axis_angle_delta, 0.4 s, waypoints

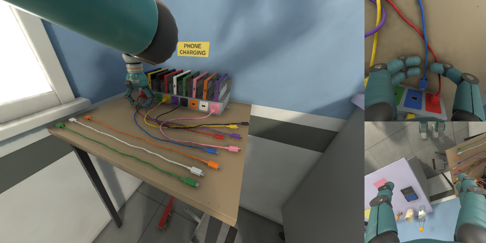R 361 -92 446, 0 0 -100, 0 100 0, 126, tips 0 -75 146, 12 74 147, -12 74 147. L 419 583 5, -1 -1 -100, -60 80 0, 17, tips 0 18 129, 12 -17 131, -12 -17 131. Base. Head 46 31. Camera 171 65 254, 60 62 -52, 72 -70 0

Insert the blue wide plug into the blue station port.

left position: 0.1 0.1 -0.3; rotation: 0.41 -0.91 -0.06 0.1; gripper: 1.2; thumb: 0.0 -0.5 0.0; index: 0.0 0.4 0.0; middle: 0.0 0.4 0.0
base: 0.0 0.0 0.0
head: -0.1 -0.1
